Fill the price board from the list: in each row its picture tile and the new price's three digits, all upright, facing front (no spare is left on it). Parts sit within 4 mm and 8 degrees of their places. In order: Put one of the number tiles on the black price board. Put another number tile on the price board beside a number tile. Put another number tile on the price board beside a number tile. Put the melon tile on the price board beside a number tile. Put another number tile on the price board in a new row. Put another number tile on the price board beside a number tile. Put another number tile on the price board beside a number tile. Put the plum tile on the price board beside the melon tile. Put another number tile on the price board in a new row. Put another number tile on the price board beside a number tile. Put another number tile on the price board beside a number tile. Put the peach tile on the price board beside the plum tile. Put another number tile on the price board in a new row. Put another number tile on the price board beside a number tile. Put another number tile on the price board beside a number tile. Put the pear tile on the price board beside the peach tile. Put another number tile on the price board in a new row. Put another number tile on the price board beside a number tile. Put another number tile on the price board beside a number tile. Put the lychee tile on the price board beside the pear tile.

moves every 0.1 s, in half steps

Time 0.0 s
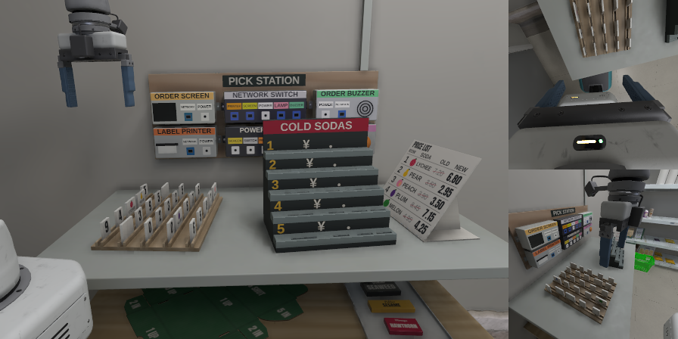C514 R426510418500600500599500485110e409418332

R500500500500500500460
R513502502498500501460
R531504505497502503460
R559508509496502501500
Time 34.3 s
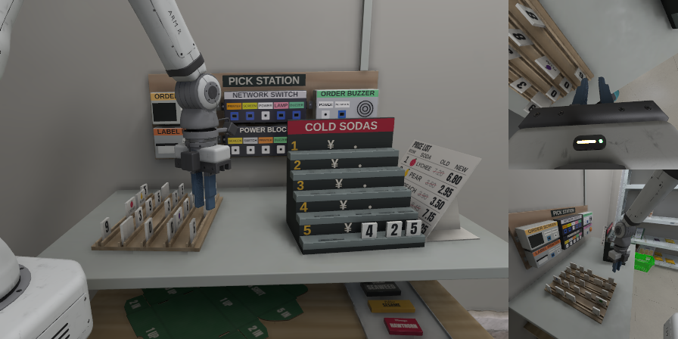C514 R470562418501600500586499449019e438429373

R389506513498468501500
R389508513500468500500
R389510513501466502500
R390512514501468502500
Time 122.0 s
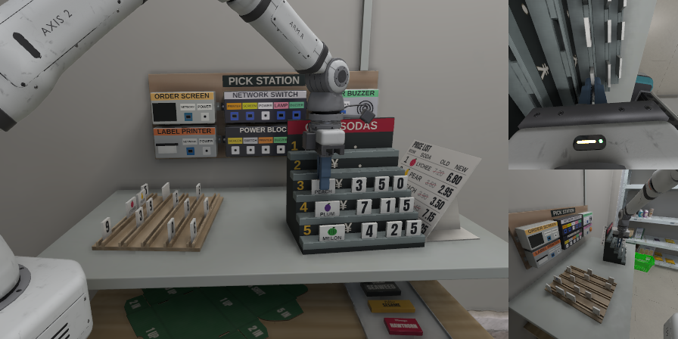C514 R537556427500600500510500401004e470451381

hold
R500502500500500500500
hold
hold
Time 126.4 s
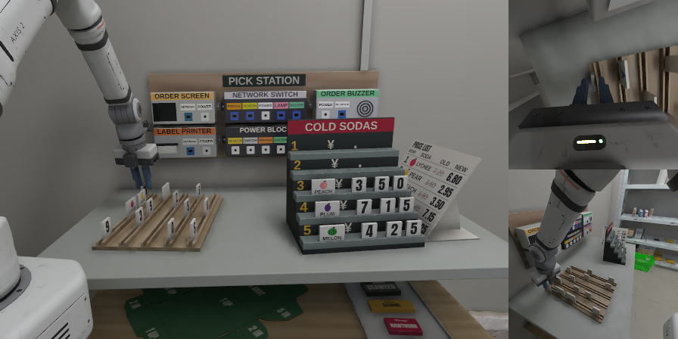C514 R419573491505597525599499483019e412449410

R500520500
R500510500
hold
R500500500
R500500500500500500481
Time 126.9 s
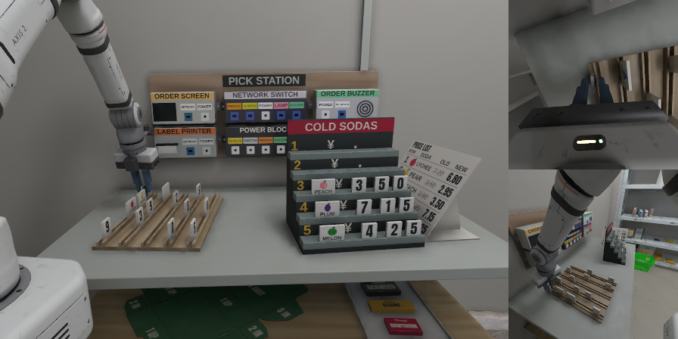C514 R419575491505597526599499483019e412451411

hold
hold
hold
hold
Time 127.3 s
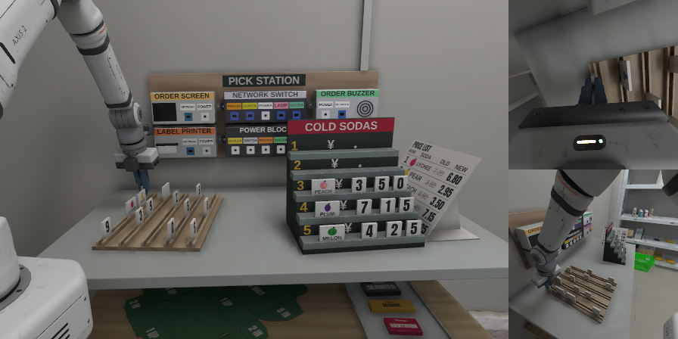C514 R419575491505597526599499483005e412451411

hold
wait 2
R500480500
R503458500
R521436503500504500500
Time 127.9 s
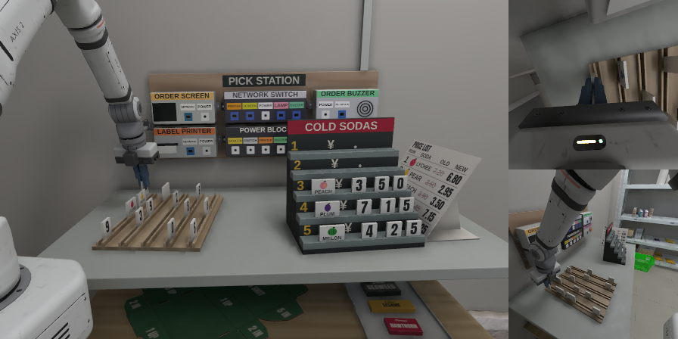C514 R419570491505597526599499483004e412449410

R545428503500510500500
R567420494500516500500
R578418480500520500500
R582426460500522500500
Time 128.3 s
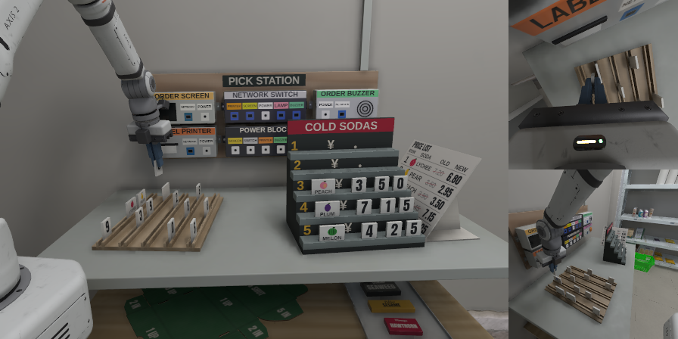C514 R433554488508596525596500472004e417442402

R584440444500524500500
R586452435500524500500
R588460428499524498500
R590468426499522498500
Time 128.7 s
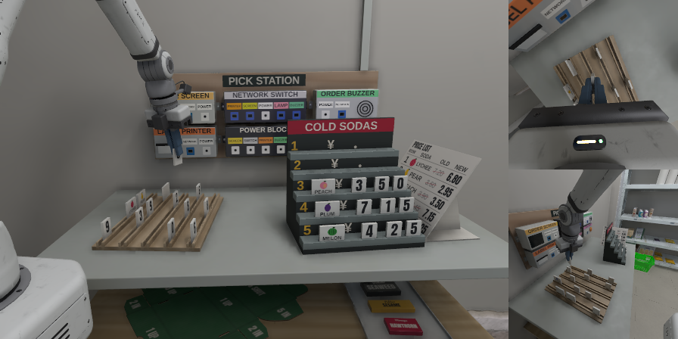C514 R450545475512596524590500456004e423434390

R590472424499522498500
R591476425500524500500
R594478425500524500500
R595482427500524500500
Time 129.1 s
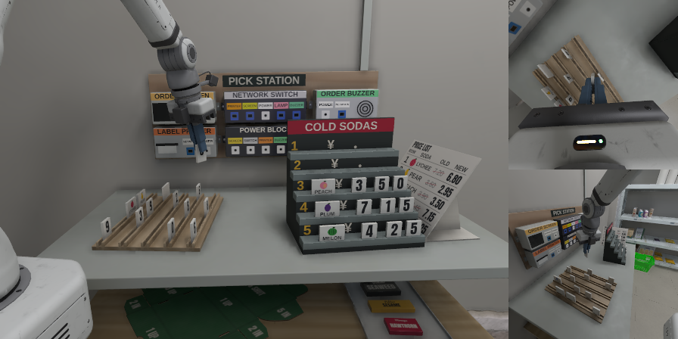C514 R469540460515596522582500442004e428429379

R598484430497522500500
R598486433497522500500
R601488436499522498500
R603488439499524498500
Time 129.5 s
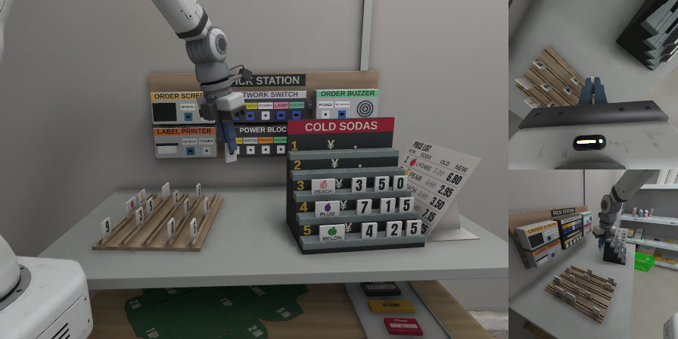C514 R489537446518597518572500430004e433427373

R604488443499524498500
R608490447500524500500
R609490452502522499500
R612492455500522500500
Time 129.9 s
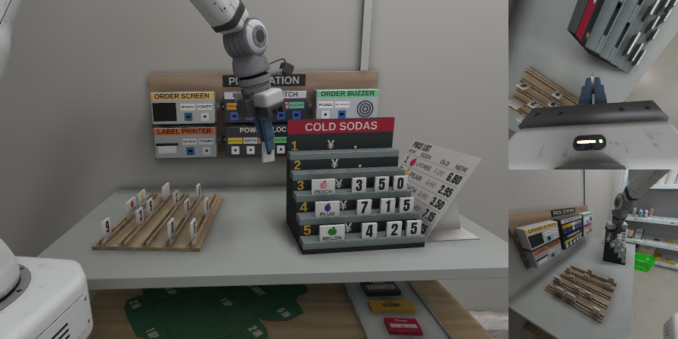C514 R511535435521597516559500420004e441429370

R612492460499522498500
R614494466499524498500
R617494472499524498500
R618496479500524500500
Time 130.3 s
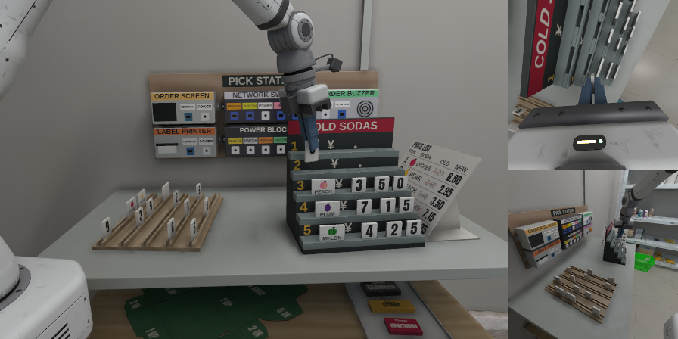C514 R534534428523597511545500411004e453434371

R620500488502522499500
R618502498500522497500
R619504508499522498500
R615510522499524498500
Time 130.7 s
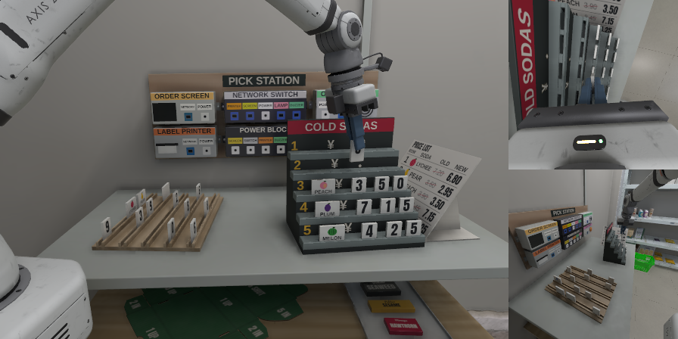C514 R558534428524597507531499405004e467446375

R611516533502524499500
R598518545502522499500
R582518551502520499500
R557518546500518497500
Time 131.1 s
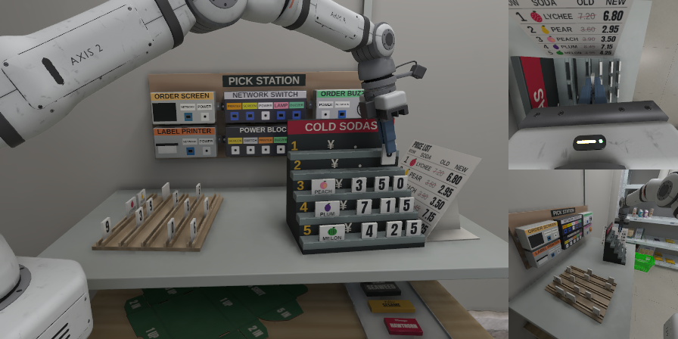C514 R577538437525597503515500401004e483468384

R536512535500514497500
R519502518502508499500
R507500508
hold
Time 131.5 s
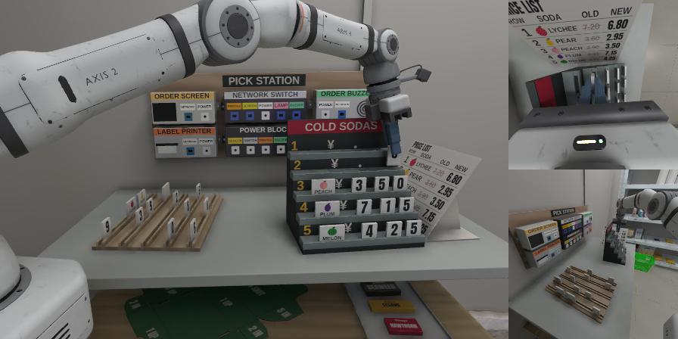C514 R580540440526597502510500401004e487480388

hold
hold
R500506497
R502512496
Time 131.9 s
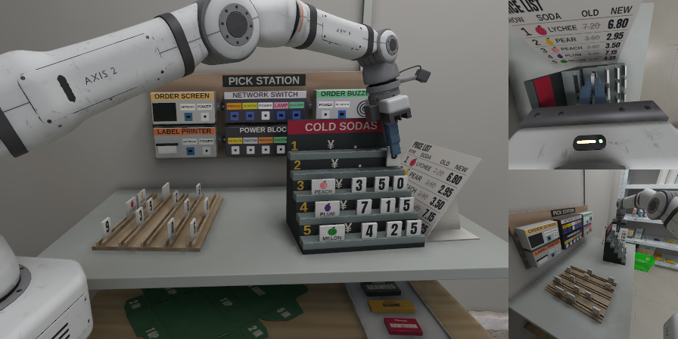C514 R580540440526597503510500401004e487479388

R502520496
R502526499
R500524500
R500518500
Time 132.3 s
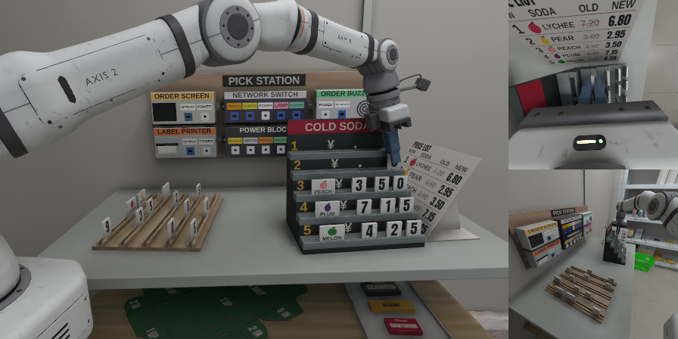C514 R580545440526597503511500401004e487480388

R500510500
hold
hold
R500502500500500500515
hold
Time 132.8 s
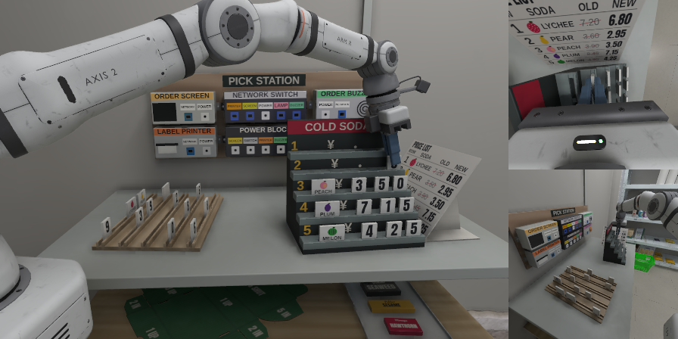C514 R580545440526597503511500401004e487480388

hold
R500500500
hold
hold
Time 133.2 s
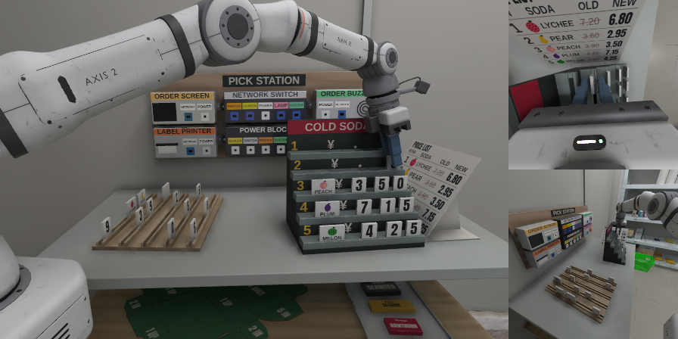C514 R580546440526597503511500401019e487480388

R500488500
R500468500
R493448492500498500500
R481438482498492501500
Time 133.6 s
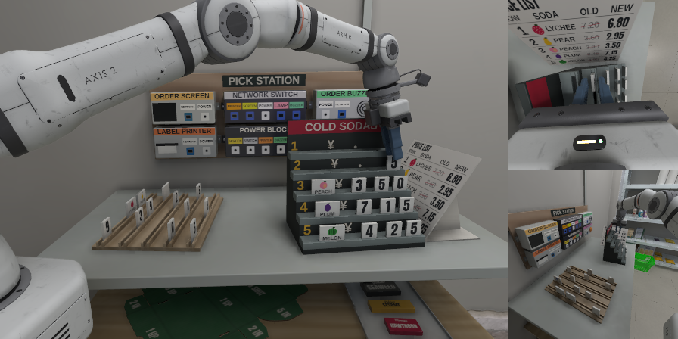C514 R580541439526597503511500401019e486478388

R456438475498484501500
R426448477500476503500
R400462484500472503500
R387478493498472504500
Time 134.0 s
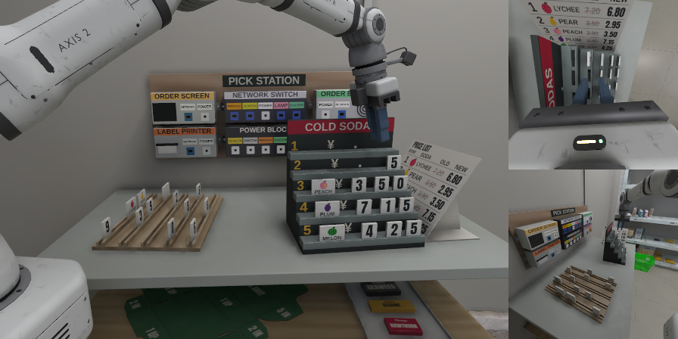C514 R567530435524597506526500403019e476457381

R382490500498472504500
R381500504498472504500
R382506505498472504500
R382510508498472504500
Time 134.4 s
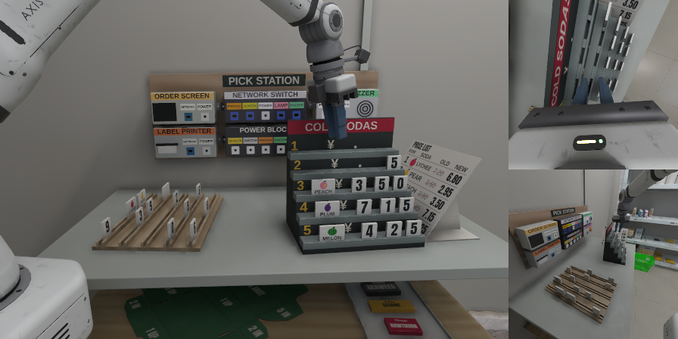C514 R543529436521597510544499410019e461442377

R382514511498472504500
R382516511498472504500
R383518512498472504500
R384520514497472503500
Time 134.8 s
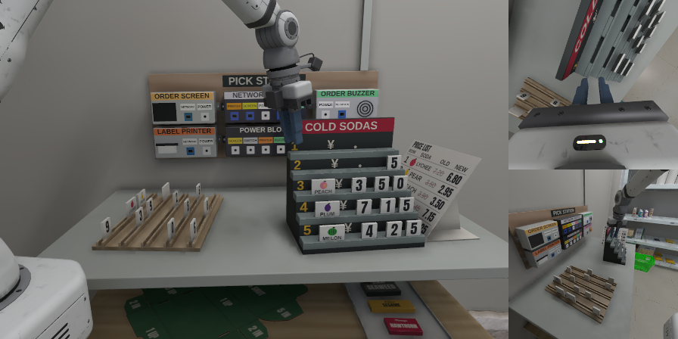C514 R519533438517598512561500421019e449433374

R384524514495472504500
R384526514495472504500
R386526515498472504500
R387528517498472504500
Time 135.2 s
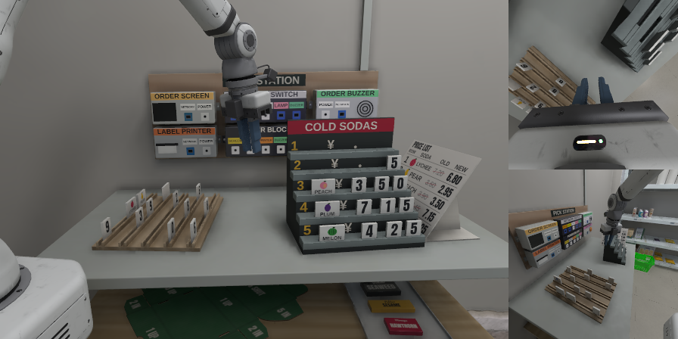C514 R496538441512598513575499434019e439429373

R387530517497472503500
R388532518497472503500
R388532518497472503500
R390536520497472503500
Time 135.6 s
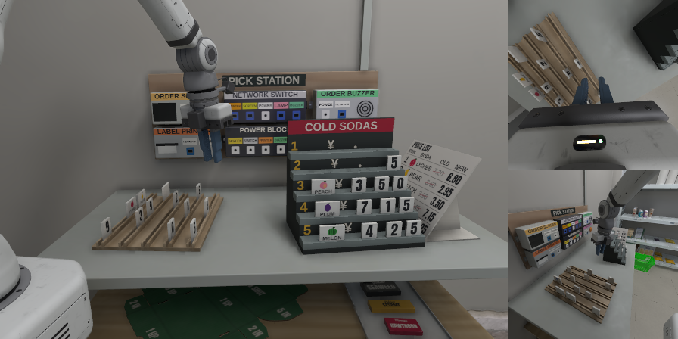C514 R473544445509599513587499450019e431428375

R390538520497472503500
R391542521497472503500
R394544522497472503500
R396548524497472503500
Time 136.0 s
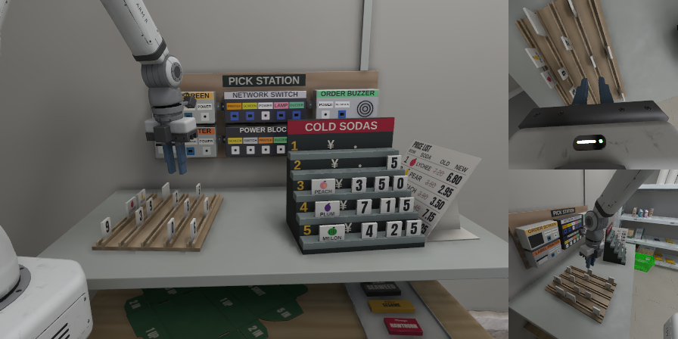C514 R451552449505599512595499468019e425429380

R405552528498472501500
R416558529498472501500
R440554526498474501500
R467544521498480501500
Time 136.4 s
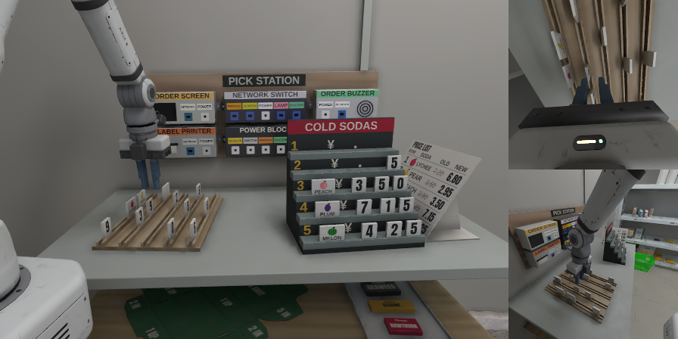C514 R434564455502599511599499487019e420434390

R489528512498486501500
hold
hold
R500498500
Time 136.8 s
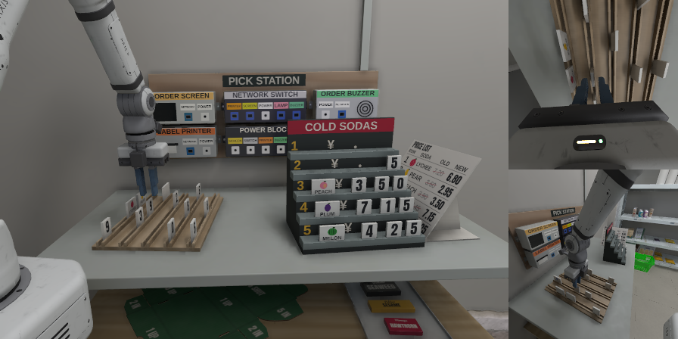C514 R433567457501599510600499494019e420436394

hold
R500502500
R500518500
R499536498
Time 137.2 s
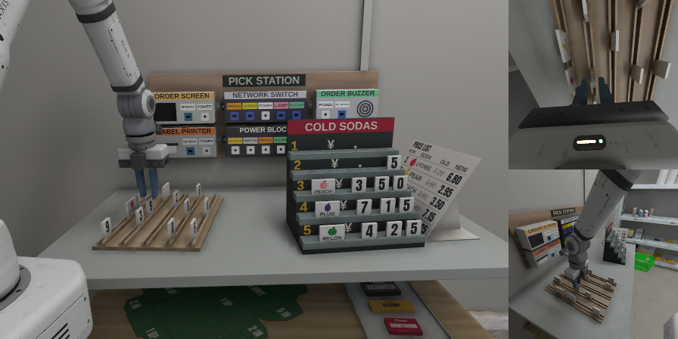C514 R432569457501599510600499494019e420437394

R499540498
R500532500
R500518500
R500510500
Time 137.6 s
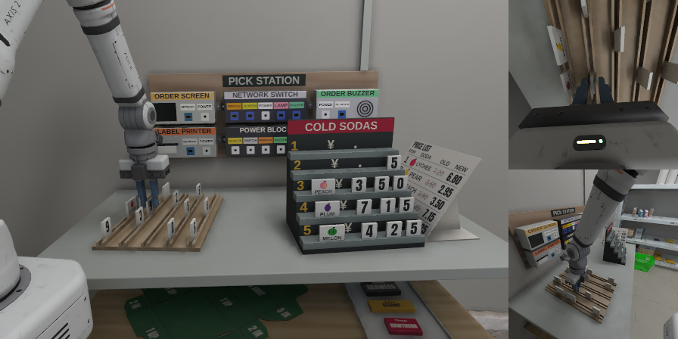C514 R432575457501599510600499494019e421440399

R500504500
hold
hold
R500498500500500500481
hold
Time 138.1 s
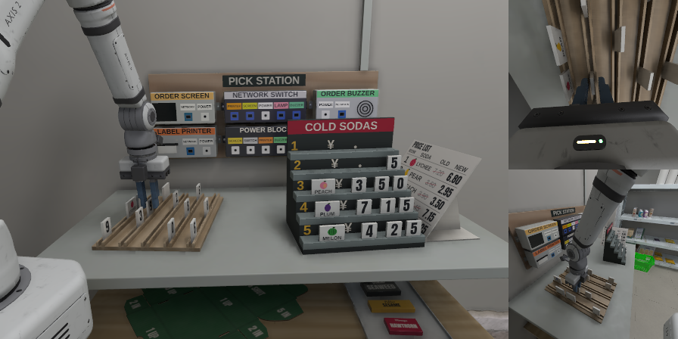C514 R432575457501599510600499494017e421440399

hold
hold
hold
hold
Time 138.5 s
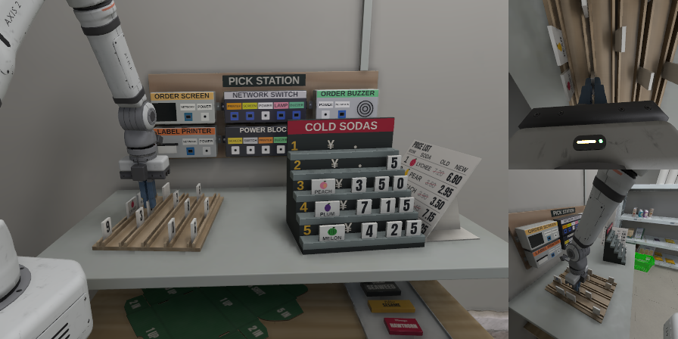C514 R432575457501599510600499494004e421440399

hold
hold
R500480500
R502460496500502500500
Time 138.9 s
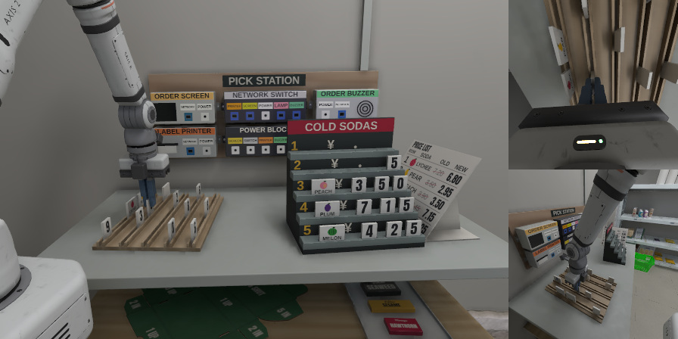C514 R432573457501599510600499494004e421440398

R514444477500508500500
R531438457500514500500
R557436450500520500500
R577438448500526500500
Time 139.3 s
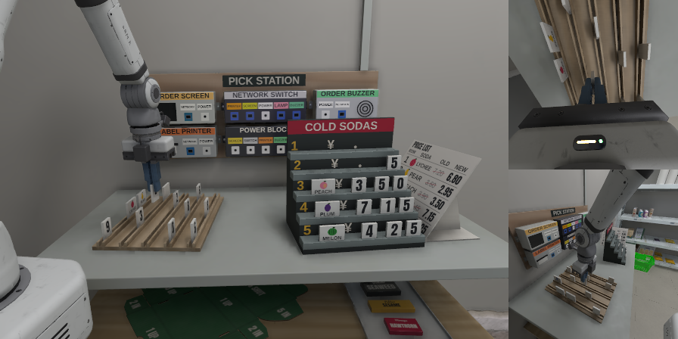C514 R440561449502599510598500483004e422432387

R592444456500530500500
R599448461500530500500
R604454467499530498500
R607458470499530498500
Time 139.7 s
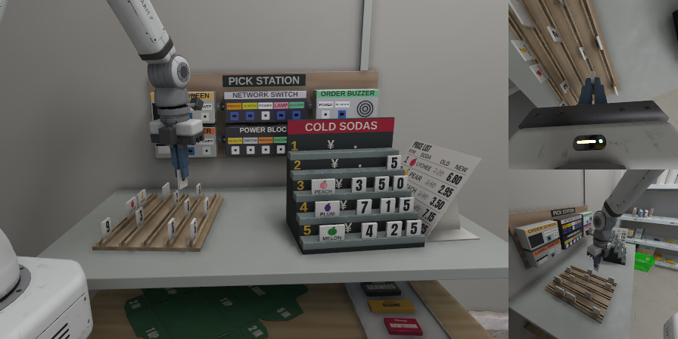C514 R460551441504599510593500462004e428427376

R608462474499532498500
R609464476500530500500
R610466480500530500500
R612470482500530500500
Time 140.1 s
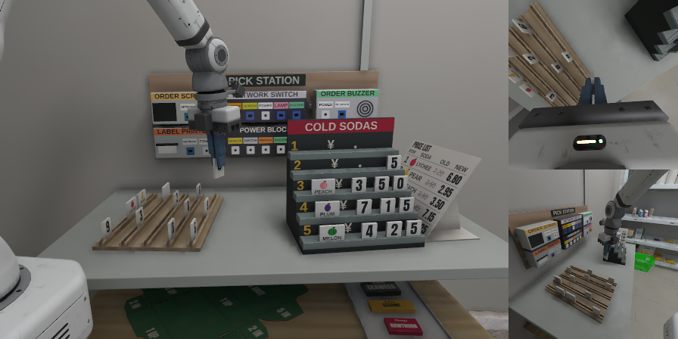C514 R482543436505599509582500443004e434427372

R613472483499530498500
R613474483499530498500
R613476486499530498500
R613478489500530500500
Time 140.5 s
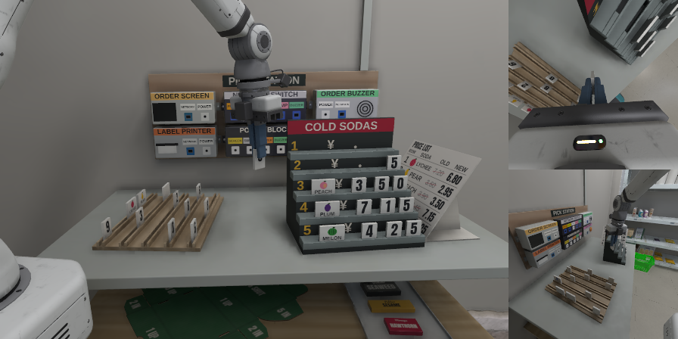C514 R505538433507600507569500427004e444431372

R615480492500530500500
R617482493500530500500
R615486495499530498500
R615488497500530497500
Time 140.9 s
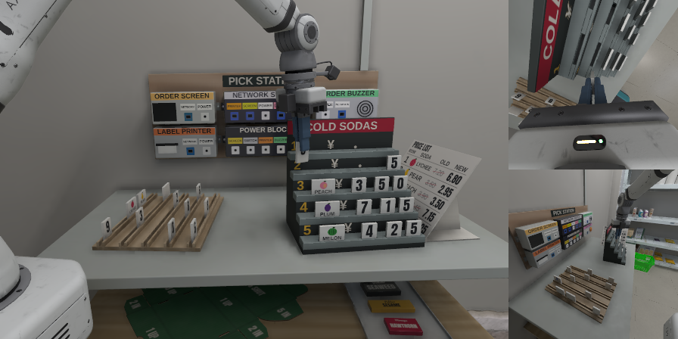C514 R529535431508600504551500414004e456438375

R616492502500530497500
R616496505500530500500
R616502510500530500500
R612508516502530499500
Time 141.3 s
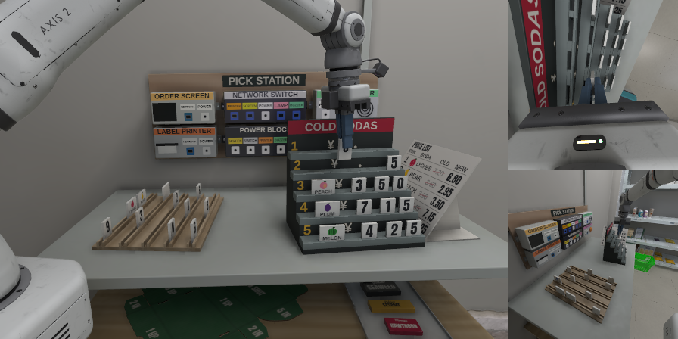C514 R552535432509600503532500405004e470451380

R603514524500530497500
R587522530499530498500
R560524529500524500500
R537520524502518499500
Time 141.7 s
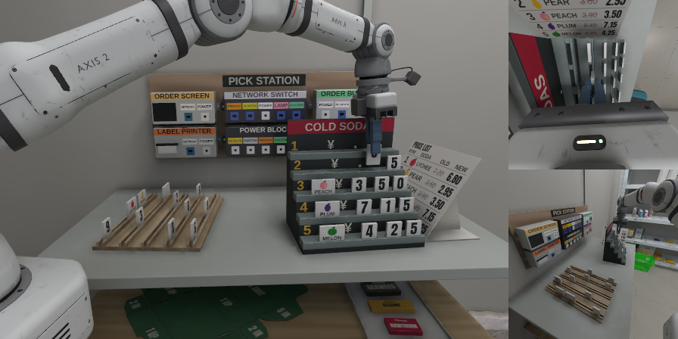C514 R568539438509600500514499401004e484472386

R516508512502510499500
hold
hold
hold
hold
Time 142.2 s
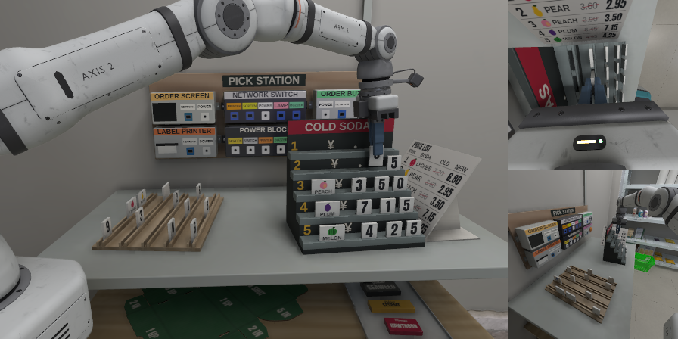C514 R569540439510600501511500401004e486477388

hold
R502506499
R502512499
R502520499
R500524500
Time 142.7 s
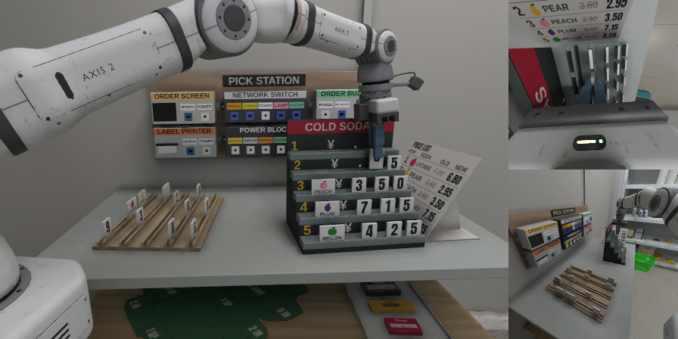C514 R570542438509600501511499401004e486477388

R500522500
R500518500
R500510500
hold
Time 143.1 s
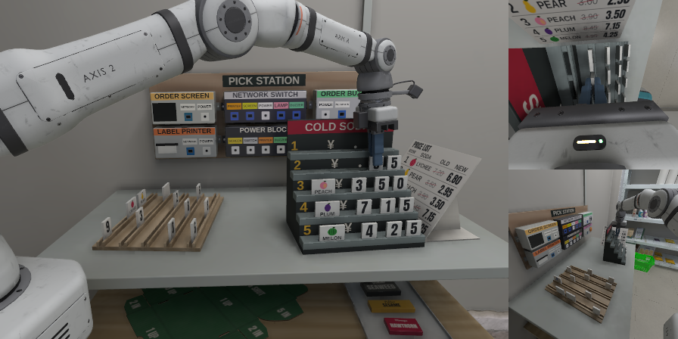C514 R570546438510600501511500401004e486478388

hold
R500500500500500500515
hold
hold
hold
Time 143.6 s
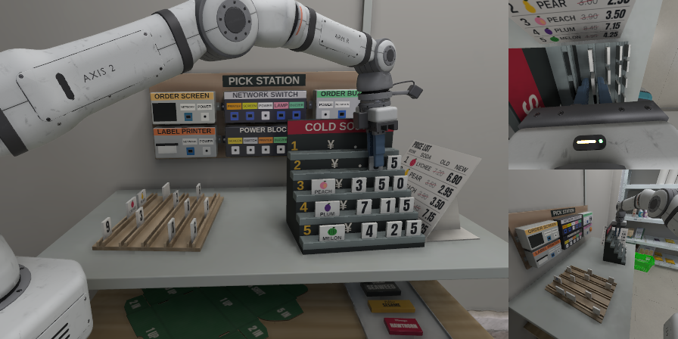C514 R570546438510600501511499401019e486478388

R500500500
hold
R500488500
R500468500
R494446500502498499500
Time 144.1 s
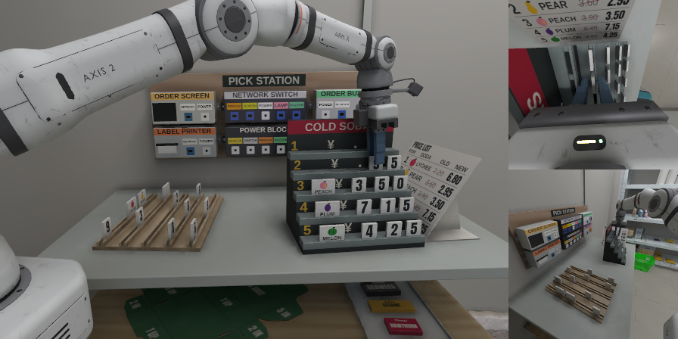C514 R570543439510600501511500401019e486478388

R482434497500492500500
R459436496500482500500
R431448494498474501500
R404466494498470501500
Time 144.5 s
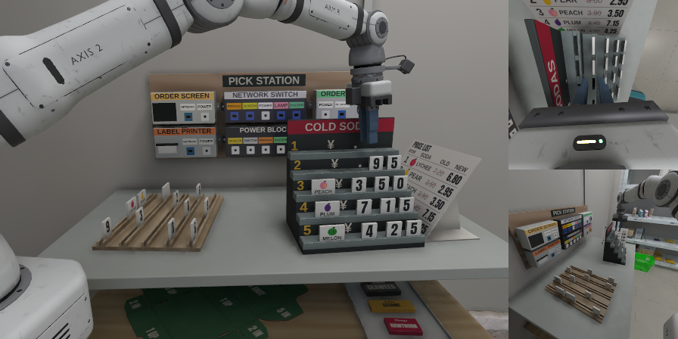C514 R562532438510600502521500402019e479465385

R390482493500470503500
R387500496500470503500
R387510498498470504500
R385518500498470504500
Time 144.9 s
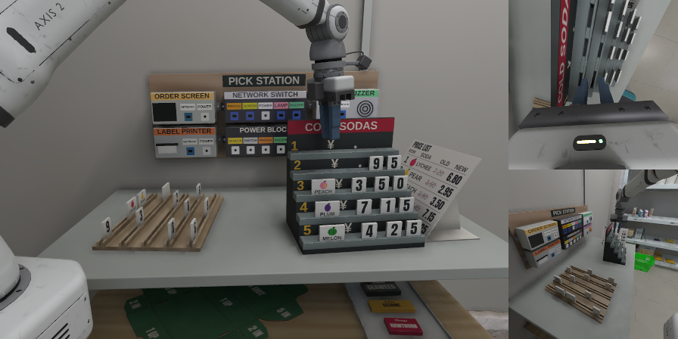C514 R540530437508600503542500409019e464446381

R387522501500470503500
R388526503498470501500
R391528506497470503500
R392532510497470503500
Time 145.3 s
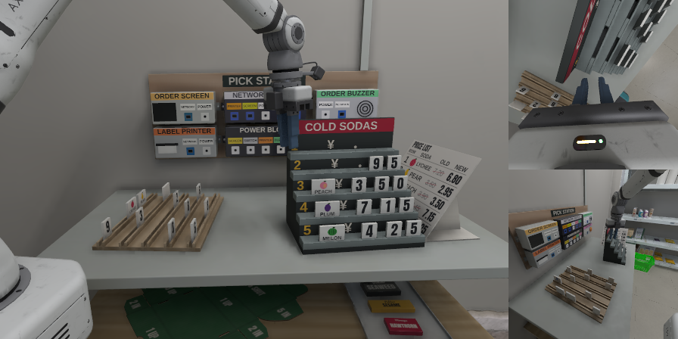C514 R517535438506600503560499420019e452437378

R391534513500470503500
R391536516500470503500
R393538517497470503500
R395540523497470503500
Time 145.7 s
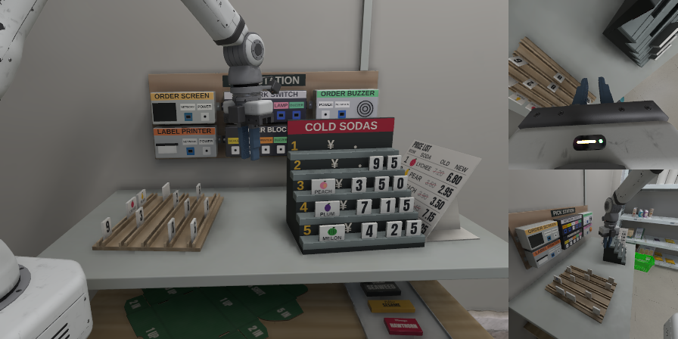C514 R495543441504600503576499435019e443433379

R396540527498470501500
R399540530498470501500
R400542535498470501500
R402544540498470504500
